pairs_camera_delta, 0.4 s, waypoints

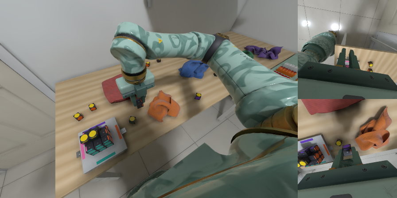R -40 8 392, 1 61 79, 88 -38 29, 26. L -387 185 195, 0 62 78, -43 -71 56, 12. Base. Head -30 52. Camera 450, 0 -61 -79

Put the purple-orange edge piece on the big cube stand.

R: position x=-124 y=+43 z=-38 rotation rx=-0.5 ry=-1.2 rz=-0.8 grip=-26 | L: position x=+0 y=+0 z=+0 rotation rx=+0.1 ry=+0.1 rz=-0.1 | base forward=+0 left=+0 turn_left=+0.0
